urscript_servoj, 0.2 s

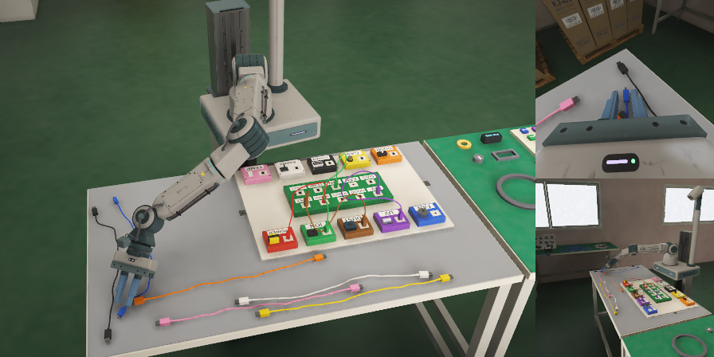R joints 16 87 -59 77 -36 -41 -93, 588 -561 38, 60 -51 -62, -66 -76 0, 22. Torso joints 593. Base. Camera 1669 -578 1241, -73 29 -62, 37 93 0
servoj([0.2863, 1.5263, -1.0285, 1.3385, -0.6296, -0.7153, -1.6175])
rq_move(204)
set_torso([0.593])
set_base([0.000, 0.000, 0.0000])

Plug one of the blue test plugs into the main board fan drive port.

servoj([0.3077, 1.5619, -1.0169, 1.2729, -0.6185, -0.6739, -1.6046])
set_base([0.000, 0.000, -0.0006])
